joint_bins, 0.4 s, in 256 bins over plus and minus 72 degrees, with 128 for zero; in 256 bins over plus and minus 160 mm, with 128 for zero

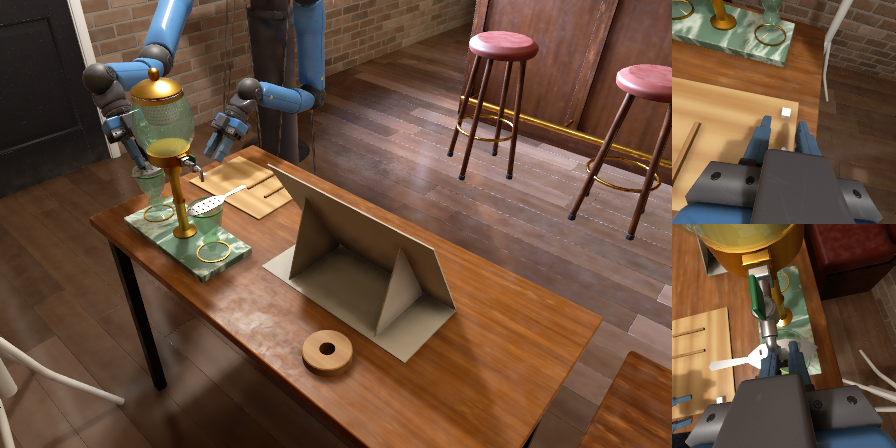R joints -12 54 54 31 -83 -51, 753 44 917, 26 58 -77, 91 -41 0, 15. L joints -18 -10 127 1 -69 -2, 497 77 809, 70 -25 -67, -34 -94 0, 36. Torso joints 546. Base. Camera 1661 833 1551, -77 -24 -59, -31 95 2

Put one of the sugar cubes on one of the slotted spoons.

128 127 130 128 128 129 37 128 128 128 128 128 128 98 128 128 128 128
